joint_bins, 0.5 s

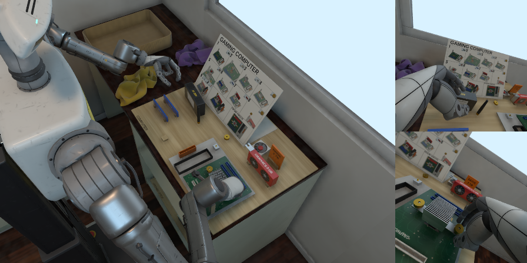R joints 12 53 -64 120 -4 -61 83, 456 -216 64, 0 10 -99, 100 0 0, 32, tips 15 26 134, 25 75 136, 7 75 136, -11 43 71. L joints 5 71 -46 110 1 -5 118, 530 300 185, 13 -76 -64, -98 -18 0, 32, tips 15 -26 134, 26 -75 135, 7 -75 136, -11 -44 71. Torso joints 887. Base. Camera 81 -602 1133, 33 51 -79, 84 -53 0

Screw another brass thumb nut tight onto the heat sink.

141 138 115 127 136 146 104 81 128 128 128 128 128 128 128 128 128 128 128 128 128 128 128 128 128 128 128 79 128 128 128 128 128 128 128 128 128 128 128 128 128 128 128 128
